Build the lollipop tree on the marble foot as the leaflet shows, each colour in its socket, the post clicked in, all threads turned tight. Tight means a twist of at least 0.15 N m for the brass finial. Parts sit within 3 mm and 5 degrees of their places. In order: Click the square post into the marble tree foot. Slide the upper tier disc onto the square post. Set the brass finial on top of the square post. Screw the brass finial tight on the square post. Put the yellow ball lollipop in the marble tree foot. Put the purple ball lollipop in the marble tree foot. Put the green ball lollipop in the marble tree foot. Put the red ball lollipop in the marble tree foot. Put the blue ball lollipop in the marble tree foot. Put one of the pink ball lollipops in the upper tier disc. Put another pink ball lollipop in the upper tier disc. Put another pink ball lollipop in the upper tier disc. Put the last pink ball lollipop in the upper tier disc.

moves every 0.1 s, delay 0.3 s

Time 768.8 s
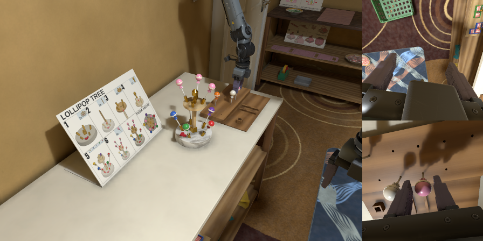C534 R573681581494600503552501585040e543544598 L594627361500600500432500573094e656584427

R500497500
R501483500
R502468499
R502461500
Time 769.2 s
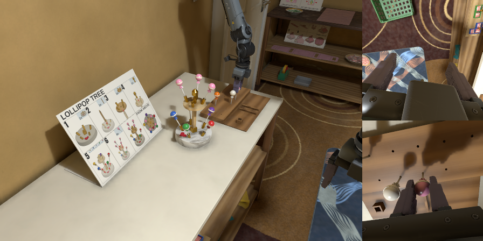C534 R573681581494600503552501585027e543544598 L594627361500600500432500573094e656584427

R502464499
R501478499
hold
hold
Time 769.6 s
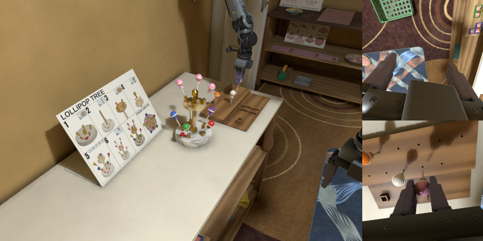C534 R574667581494600503552500585027e541535602 L594627361500600500432500573094e656584427

R500500500
R498497498501500500500
R492484488502500499500
R484470478503499498500
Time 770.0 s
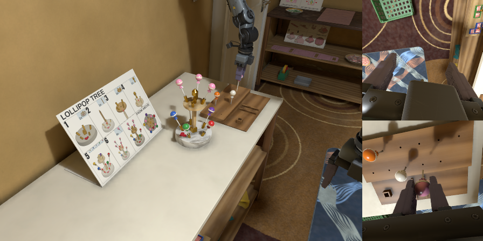C534 R574664580494600503552501585027e540530603 L594627361500600500432500573094e656584427

R480463473503499498500
R481463472503499498500
R482464471504499498500
R481463471504499498500
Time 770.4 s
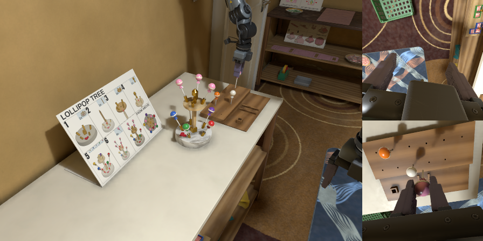C534 R569655574495600506551497586027e538524603 L594627361500600500432500573094e656584427

R481463472504499498500
R481464473504499498500
R480465471504499498500
R478468469504499498500
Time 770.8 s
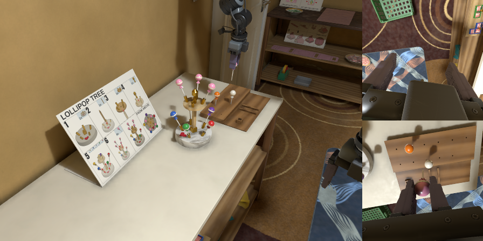C534 R560638561498599511550492586027e536514603 L594627361500600500432500573094e656584427

R476474466504499498500
R475480465505499498500
R480489470504500498500e482520470
R485496476503500499500e481506471
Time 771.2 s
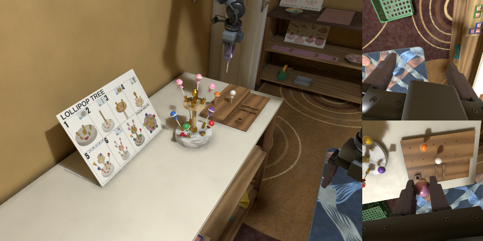C534 R551623549500599516547486587027e532516600 L594627361500600500432500573094e656584427

R487498480502499499500e483498475
R488499481e486496476
R484501477502500499500e484496471
R478503468503499498500e482499459
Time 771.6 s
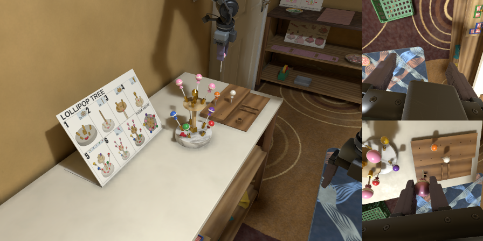C534 R543619536502598521546481587027e525524588 L594627361500600500432500573094e656584427

R473505460503499498500e481496450
R472507459503499498500e483492446
R472507459503499498500e486487443
R472507459503499499500e490485441
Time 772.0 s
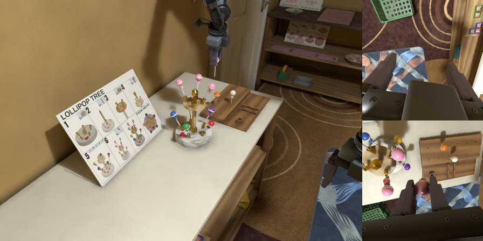C534 R534619525505597524545476586027e517522574 L594627361500600500432500573094e656584427

R472507459503499499500e495487441
R472507460503498498500e500491443
R475512466503498499500e505498451
R482522478502499500500e507508463
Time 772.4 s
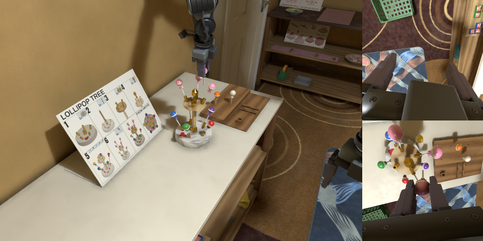C534 R521623507507595530543470585027e511517549 L594627361500600500432500573094e656584427

R490522490501500500500
R497512497
hold
hold
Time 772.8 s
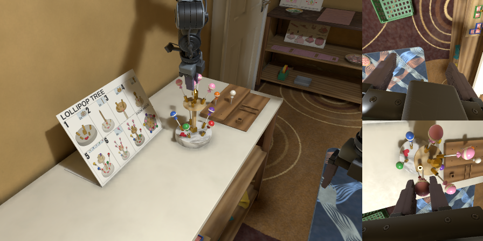C534 R511630494508594534541466585027e512516527 L594627361500600500432500573094e656583427

hold
R500501501
R500503502
R500504503
R500505503
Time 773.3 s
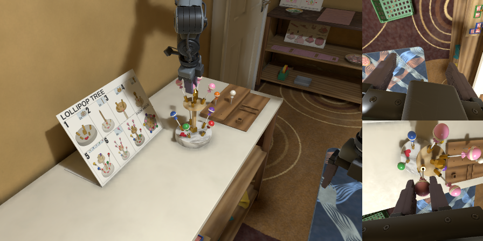C534 R511631494508594533541466585027e513518525 L594627361500600500432500573094e656584427

R500505502
R501505502
R501505502
R501505502
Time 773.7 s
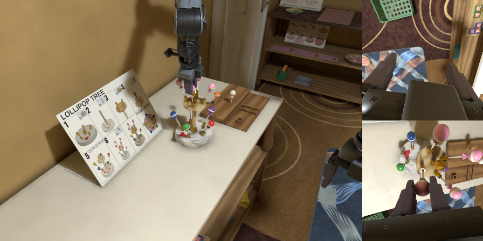C534 R511633495508594533541466585027e513519526 L594627361500600500432500573094e656584427

R501505502
R501505502
R500506502500500499500
R500506502
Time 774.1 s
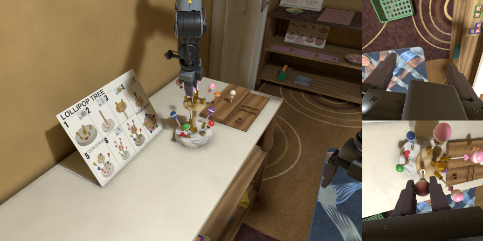C534 R511636495508594533541466585027e513521526 L594627361500600500432500573094e656584427

R501504502
hold
hold
R500500500500500500513
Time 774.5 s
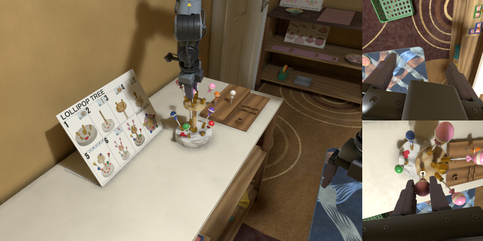C534 R512638496509594533541466585027e513522526 L594627361500600500432500573094e656584427

hold
R500499500
R500496499
R498479492
R496460486
R496450485e496468498
R497449488e498460496
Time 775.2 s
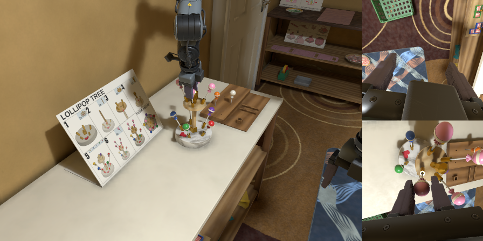C534 R512637496508594533541466585039e513522526 L594627361500600500432500573094e656584427

R498449491e500456496
R499452494e501462500
R500471497
R500491499
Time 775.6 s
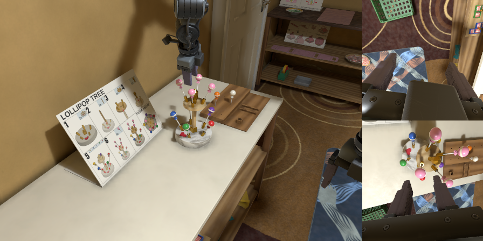C534 R510617490508594533541467585040e512508526 L594627361500600500432500573094e656584427

hold
hold
hold
hold
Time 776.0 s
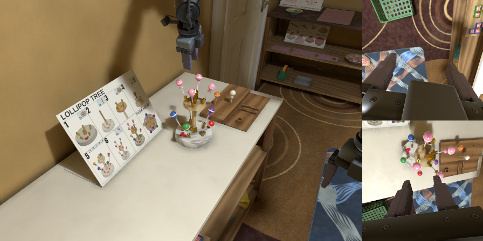C534 R510604489508594533541467585040e512498526 L594627361500600500432500573094e656584427

hold
hold
hold
hold
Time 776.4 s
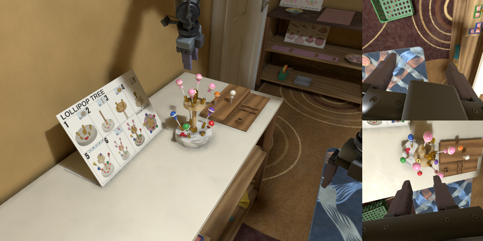C534 R510604489508594533541466585040e512498526 L594627361500600500432500573094e656584427

hold
hold
hold
hold
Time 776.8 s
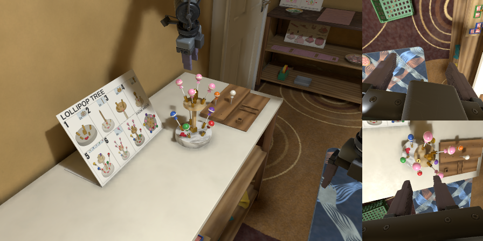C534 R510604489508594533541466585040e512498526 L594627361500600500432500573094e656584427

done
